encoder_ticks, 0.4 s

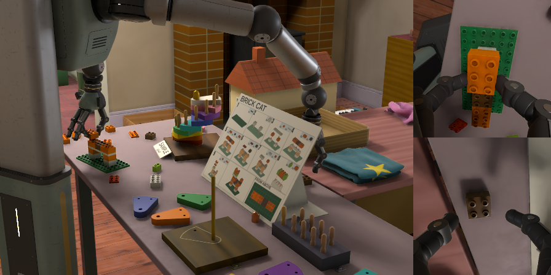R joints 76 56 -121 54 -51 20 -43, 486 -577 50, -5 5 -100, -76 65 7, 53, tips 0 -36 145, 23 102 129, 0 35 146, -23 102 129. L joints 79 34 -117 120 -67 -20 -25, 332 153 101, -7 2 -100, 95 -32 -8, 25, tips 0 22 144, 23 -79 145, 0 -21 146, -23 -79 145. Torso joints 863. Base. Camera -1201 -1186 757, 82 47 -32, 50 -87 -1
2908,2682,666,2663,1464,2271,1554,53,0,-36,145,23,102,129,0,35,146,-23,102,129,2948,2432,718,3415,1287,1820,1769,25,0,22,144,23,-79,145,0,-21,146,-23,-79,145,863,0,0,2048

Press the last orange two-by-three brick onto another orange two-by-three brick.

2908,2682,666,2663,1464,2271,1554,54,0,-36,145,23,102,130,0,35,146,-23,102,129,2941,2419,718,3405,1286,1813,1782,10,0,-3,133,23,-79,145,0,16,126,-23,-79,145,863,0,0,2048
